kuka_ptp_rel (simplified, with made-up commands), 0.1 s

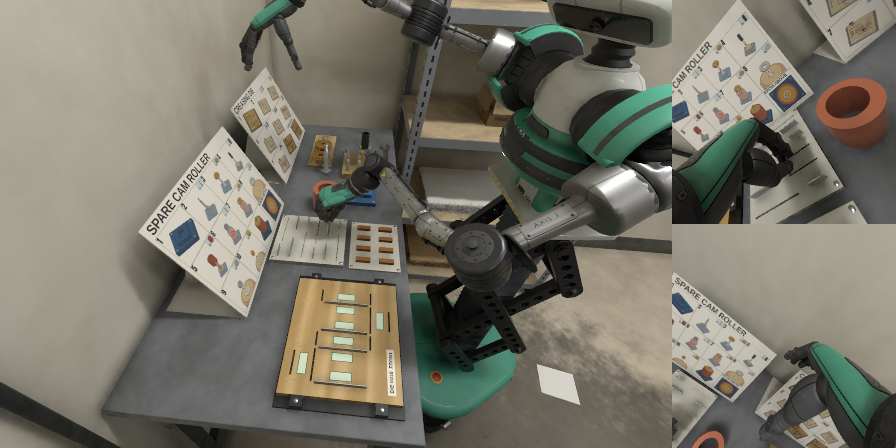R joints 106 24 -77 55 -107 82 -150, 656 -160 432, -3 1 -100, 100 0 -3, 96, tips 15 -12 123, 21 106 124, 4 106 125, -13 107 122, -28 104 102. L joints 56 16 -78 89 16 -74 70, 515 -45 62, 9 2 -100, -99 9 -9, 0, tips 15 -41 124, 23 -53 125, 7 -53 125, -10 -41 57, -22 -41 52. Torso joints 364. Base. Camera 506 624 657, -1 -73 -68, -100 -1 3

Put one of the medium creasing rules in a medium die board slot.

R: PTP_REL {A1 0.01, A2 -0.04, A3 0.00, A4 -0.05, A5 0.00, A6 0.00, A7 -0.02}
L: PTP_REL {A1 0.71, A2 3.28, A3 -0.05, A4 2.55, A5 1.54, A6 0.06, A7 -0.59}
L: SET_ring({ring_x 0.4, ring_y -1.4, ring_z -1.2})
